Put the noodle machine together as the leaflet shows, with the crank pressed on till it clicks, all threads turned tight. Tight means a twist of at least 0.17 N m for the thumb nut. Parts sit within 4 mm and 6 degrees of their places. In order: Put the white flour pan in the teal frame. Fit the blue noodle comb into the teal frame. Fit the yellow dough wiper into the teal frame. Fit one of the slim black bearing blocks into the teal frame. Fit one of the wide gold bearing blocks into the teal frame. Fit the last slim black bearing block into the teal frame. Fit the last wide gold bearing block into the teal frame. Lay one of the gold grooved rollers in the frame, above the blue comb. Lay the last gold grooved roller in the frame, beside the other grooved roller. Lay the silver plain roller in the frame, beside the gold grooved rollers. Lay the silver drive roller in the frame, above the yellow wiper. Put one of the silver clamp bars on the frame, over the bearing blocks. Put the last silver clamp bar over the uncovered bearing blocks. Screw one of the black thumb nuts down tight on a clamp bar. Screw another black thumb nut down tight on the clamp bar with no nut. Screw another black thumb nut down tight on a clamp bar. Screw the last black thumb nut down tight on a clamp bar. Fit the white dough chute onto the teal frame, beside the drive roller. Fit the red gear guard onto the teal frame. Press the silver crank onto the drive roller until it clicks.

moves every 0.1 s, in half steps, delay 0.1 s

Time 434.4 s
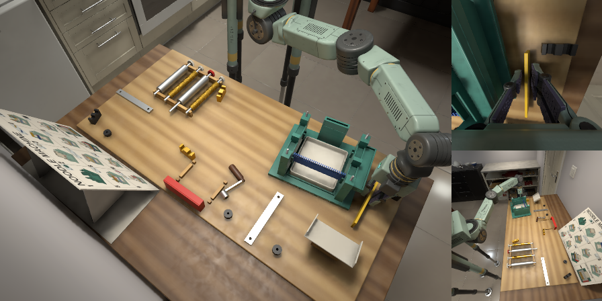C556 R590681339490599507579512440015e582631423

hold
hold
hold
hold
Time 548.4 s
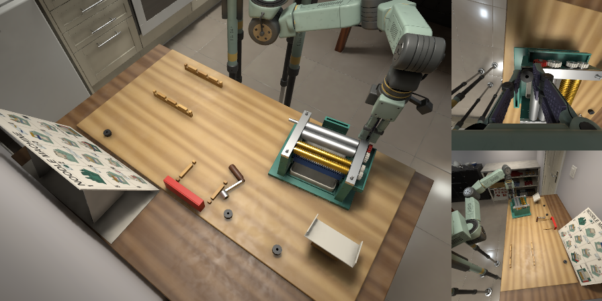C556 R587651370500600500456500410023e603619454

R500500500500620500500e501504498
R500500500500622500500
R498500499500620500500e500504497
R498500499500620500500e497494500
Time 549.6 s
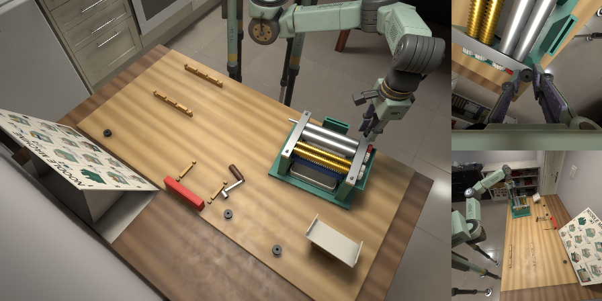C556 R587652370500600500512500599023e603621453

R500500500501620498500e497490503
R500500500500620500500
R500500500500620500500
R500500500501618498500
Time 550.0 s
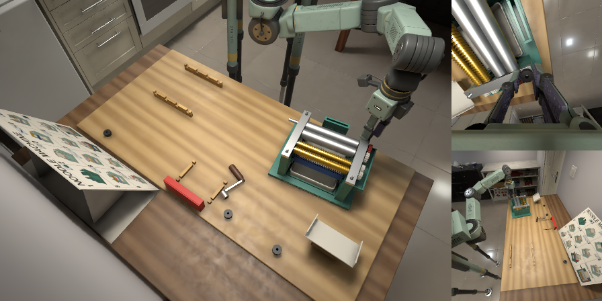C556 R587652370500600500586500552023e604621453

R500500500500612500500
R500500500500572500500
R500500500501524498500
hold
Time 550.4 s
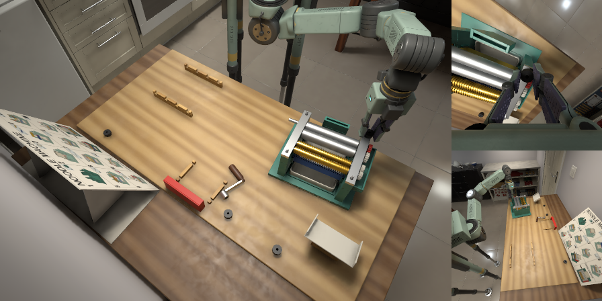C556 R587652370500600500600500490023e604625452

hold
R500500500500450500510
R500500500500400500507
R500500500500384500500
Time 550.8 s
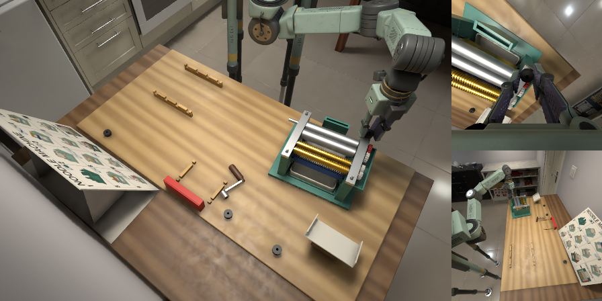C556 R587652370500600500600500505024e604624452

R500498500498380499500
R500500500500378500500e494472511
R501500498500382500500
R501500498500378500500
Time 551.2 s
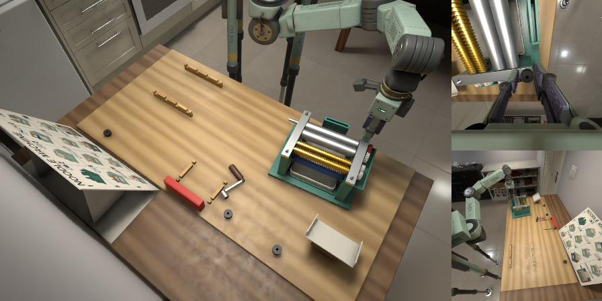C556 R587652370500600500550500587030e603619454

R500500500500380500500
R500500500500380500500
R500500500500382500500
R500500500500380500500e497490507
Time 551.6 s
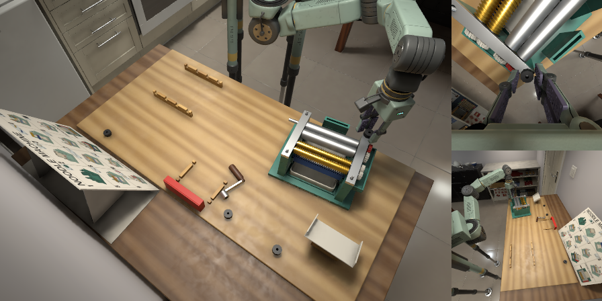C556 R587652370500600501464499593030e601614455

R500500500498380499500e499496504
R500500500500382500500e500500503
R500500500500382500500e502502501
R500500500500380500500
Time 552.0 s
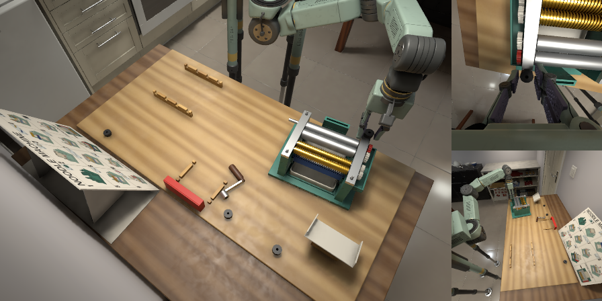C556 R587652370500600501405499530030e601613456

R502500501500380500500e502502501
R502498501498378499500
R500500500498378499500e504506501
R499500502500380500500
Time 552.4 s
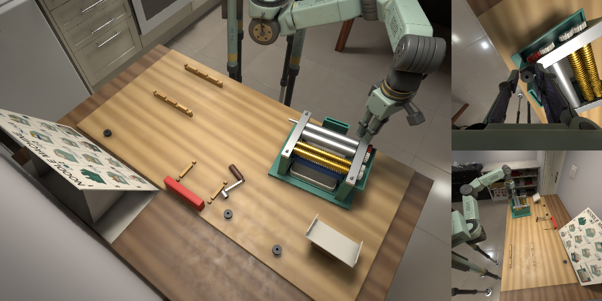C556 R587652370500600500418500443030e601612457

R500502500499382502500e504508498
R500500500500380500500
R500500500500380500500e501504498
R500498500500380500500e501504498
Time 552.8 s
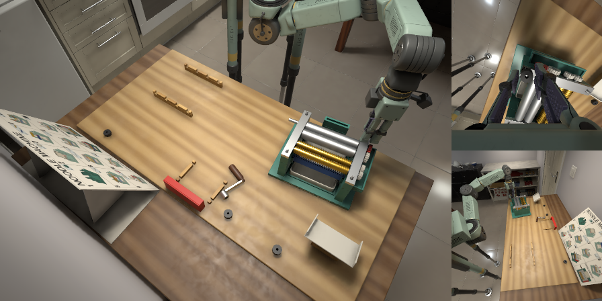C556 R587652370500600500481500402030e601612457

R500500500500396500485
R500500500500480500500
R500500500500568500500
R500502500500612500500
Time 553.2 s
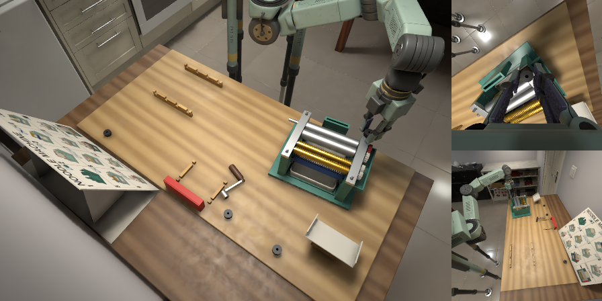C556 R587652370500600500531500405024e601612457

R500502500500618500500
R501502498500620500500
R501500498500620500500
R501502498500618500500
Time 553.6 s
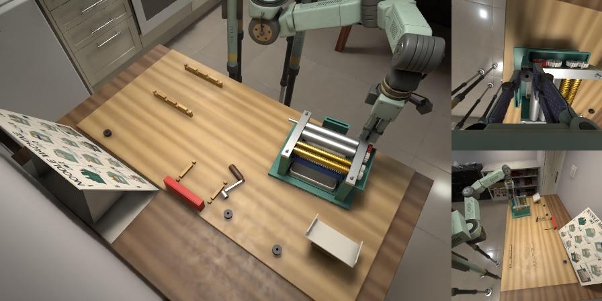C556 R587652370500600500447500415023e603617455

R501502498500622500500
R501500498500620500500e499504494
R500500497500620500500
R498500499500618500500e499506494
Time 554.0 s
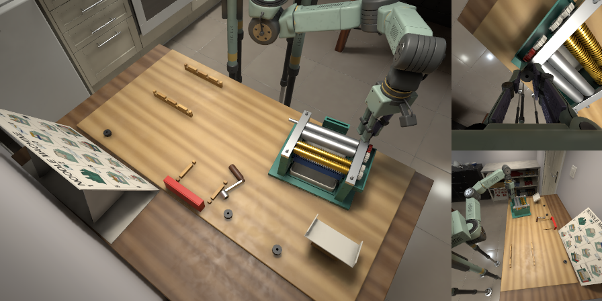C556 R587652370499600500401499490023e604621454

R498500499500620500500e497492500
R498502499500620500500
R498502499500622500500e500502497
R498500499500620500500e497492503
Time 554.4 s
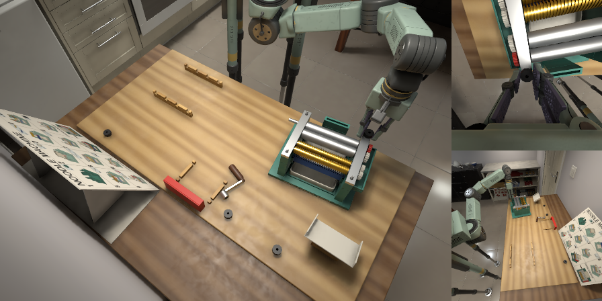C556 R587652370499600500430499571023e604621453

R498500499500622500500
R498500499500620500500
R497500500500618500500e499494504
R499500502500622500500
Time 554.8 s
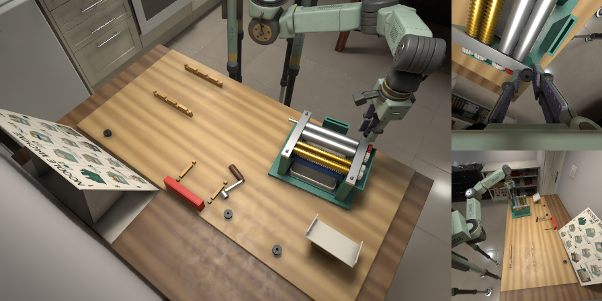C556 R587652370500600501513499599023e604622453

R499502502500620500500e502502501
R499500502500620500500e499494504
R499500502500618500500
R499500502500620500500
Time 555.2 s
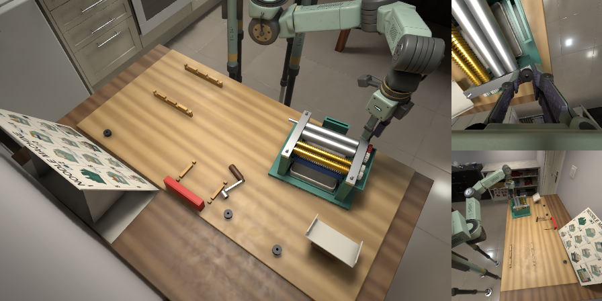C556 R587652370500600500585500552023e603620453

R499500502500614500500
R499500502500570500500
hold
R500500500500504500500
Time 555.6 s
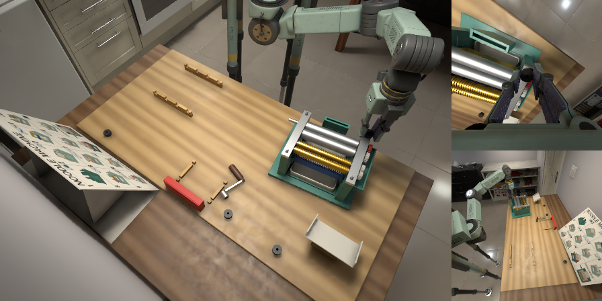C556 R587652370500600500599500490023e604624452

hold
hold
R500500500500450500510
R500500500500400500507
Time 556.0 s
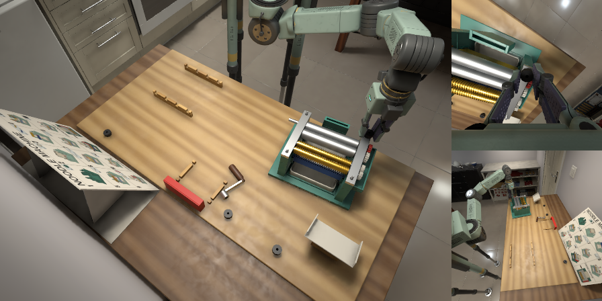C556 R587652370500600500600500494023e604624452

R500500500500382500500e495474509
R500500500500378500500
R500500500500378500500
R500502500500382500500
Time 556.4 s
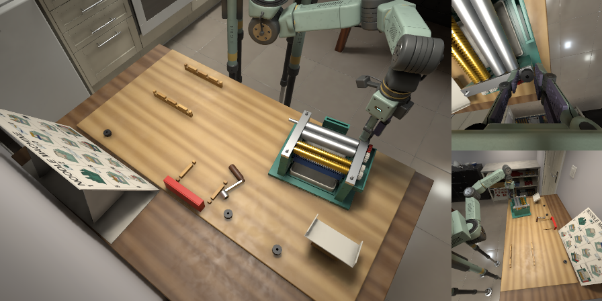C556 R586652370500600500576499566030e603619454

R500500500500382500500
R502498501500382500500
R501498498497380500500
R501500498498380499500e497490507
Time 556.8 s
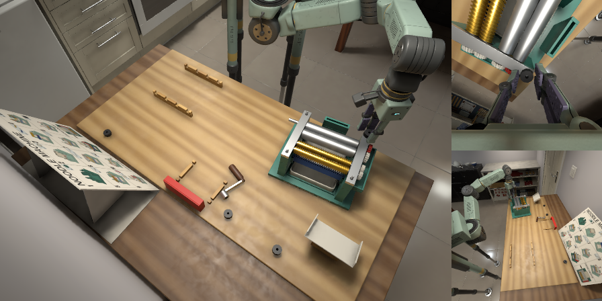C556 R587652370500600501485499599030e602614455

R500500500500380500500
R500502500500380500500e500500500
R500500500500382500500e503504500
R500500500499380502500e502500504
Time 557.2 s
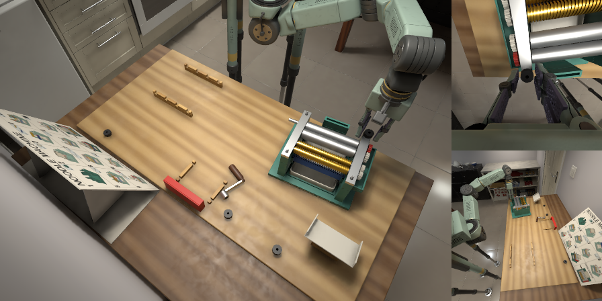C556 R587652370500600500413500550030e601612456

R500500500500380500500e502502501
R502500501500380500500
R500500500500382500500e502504501
R500500503500378500500
